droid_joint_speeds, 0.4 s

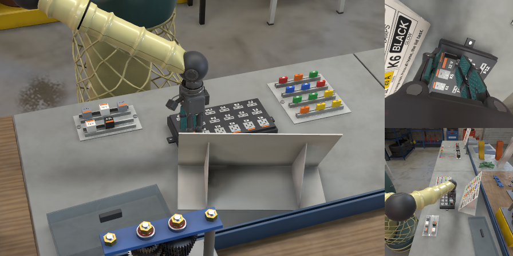R joints 115 41 50 102 105 65 156, 756 -220 77, 0 0 -100, -97 26 0, 43. Torso joints 622. Base. Camera 1934 -1039 1336, -62 43 -66, 56 83 2

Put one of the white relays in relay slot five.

[0.17, 0.20, -0.01, 0.25, -0.03, 0.10, 0.05, 0.61, -0.003, 0.000, 0.000, 0.000]
